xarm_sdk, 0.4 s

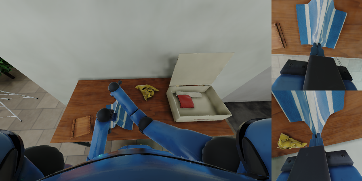R 555 129 178, 28 0 -96, 10 99 3, 4. L 362 159 189, 30 0 -95, -12 -99 -4, 4. Base. Camera 104 -3 873, 60 -2 -80, -4 -100 0
right.set_servo_cartesian([554.6, 128.9, 177.7, 178.0, 16.1, 173.4])
right.set_gripper_position(39)
left.set_servo_cartesian([362.0, 159.2, 189.1, -177.7, -17.3, -7.5])
left.set_gripper_position(37)
base.move(0.0, 0.0, 0.0)

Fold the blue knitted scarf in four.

right.set_servo_cartesian([575.6, 148.8, 215.5, 176.0, 20.0, 168.7])
right.set_gripper_position(0)
left.set_servo_cartesian([384.8, 193.9, 222.5, -175.5, -20.6, -12.4])
left.set_gripper_position(0)
base.move(0.0, 0.1, 0.0)
